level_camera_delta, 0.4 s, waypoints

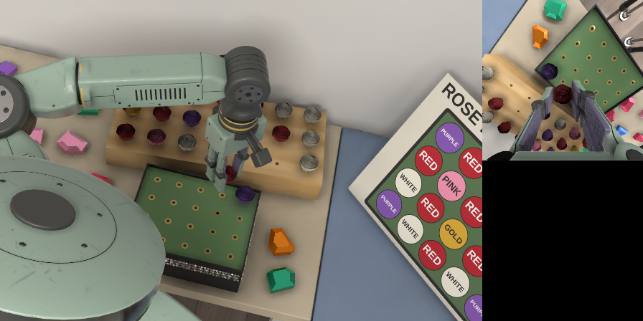R 125 1119 816, 0 100 1, -83 1 -56, 31. Base. Camera 1261, 11 79 60, 99 -13 0

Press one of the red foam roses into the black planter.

R500508499499500500492 B499501500
